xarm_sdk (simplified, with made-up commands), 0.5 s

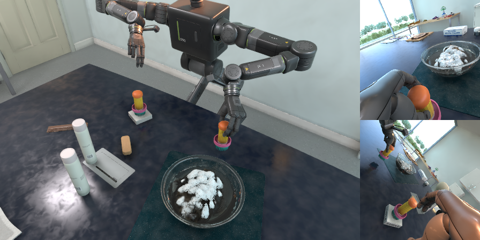R 405 -67 203, 38 17 -91, 53 76 37, 62, tips 15 8 124, 24 85 125, 6 86 125, -10 40 66, -21 39 60. L 462 454 118, 42 -3 -91, -47 -86 -19, 31, tips 15 -22 124, 24 -67 125, 6 -68 125, -10 -43 56, -22 -41 51. Base. Camera 1103 758 765, -59 -48 -65, -64 77 1
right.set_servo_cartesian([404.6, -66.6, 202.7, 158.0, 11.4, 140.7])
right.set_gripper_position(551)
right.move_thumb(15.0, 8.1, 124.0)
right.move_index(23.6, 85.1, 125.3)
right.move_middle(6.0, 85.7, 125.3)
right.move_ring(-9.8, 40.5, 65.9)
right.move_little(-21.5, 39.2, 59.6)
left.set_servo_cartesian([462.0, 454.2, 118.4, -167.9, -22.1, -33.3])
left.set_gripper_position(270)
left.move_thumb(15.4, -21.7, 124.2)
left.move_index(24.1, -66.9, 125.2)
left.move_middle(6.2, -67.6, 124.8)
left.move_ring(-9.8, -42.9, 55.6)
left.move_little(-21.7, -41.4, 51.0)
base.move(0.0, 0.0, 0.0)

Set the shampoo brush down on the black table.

right.set_servo_cartesian([404.4, -66.5, 202.8, 158.0, 11.4, 140.7])
right.set_gripper_position(554)
right.move_thumb(15.1, 8.2, 124.0)
right.move_index(23.6, 84.9, 125.3)
right.move_middle(6.1, 85.5, 125.3)
right.move_ring(-9.9, 40.5, 66.1)
right.move_little(-20.9, 39.1, 59.2)
left.set_servo_cartesian([456.4, 454.3, 84.4, -168.5, -22.0, -33.1])
left.set_gripper_position(138)
left.move_thumb(18.4, -52.6, 114.2)
left.move_index(21.7, -52.2, 120.3)
left.move_middle(5.2, -52.6, 118.7)
left.move_ring(-9.9, -43.1, 55.2)
left.move_little(-21.0, -40.6, 51.8)
base.move(0.0, 0.1, 0.0)
